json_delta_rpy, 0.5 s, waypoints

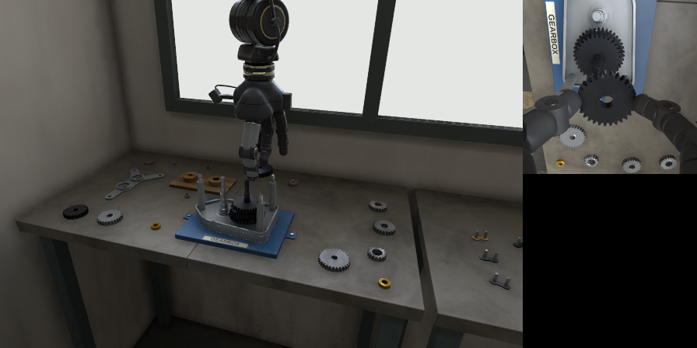R 578 238 163, 2 1 -100, 83 56 2, 51, tips 0 -41 175, 30 95 176, 0 33 177, -30 95 176. Camera 147 -300 463, 57 70 -43, 78 -63 1

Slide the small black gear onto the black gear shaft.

{"arm": {"position": {"x": -22.7, "y": 10.9, "z": -5.2}, "rotation": {"roll": 0.0, "pitch": 0.3, "yaw": 0.0}, "grip": 0.23, "thumb": {"thumb_x": 0.0, "thumb_y": 19.7, "thumb_z": -4.5}, "index": {"index_x": 0.0, "index_y": -0.3, "index_z": 0.1}, "middle": {"middle_x": 0.0, "middle_y": -28.4, "middle_z": -9.9}, "ring": {"ring_x": 0.0, "ring_y": -0.4, "ring_z": 0.2}}}
